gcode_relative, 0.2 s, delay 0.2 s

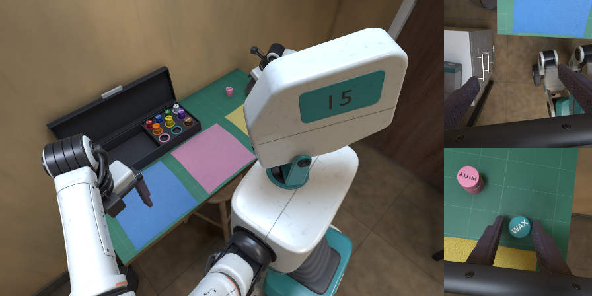R 485 -521 812, 41 -8 -91, -19 -98 0, 46. L 305 318 1067, 0 0 -100, 0 -100 0, 128. Base. Camera -20 366 1646, 38 -48 -79, -80 -60 -2

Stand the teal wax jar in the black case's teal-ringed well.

T1 G91 G1 X0.0 Y0.0 Z0.0 A0.0 B0.0 C0.0 S26.4
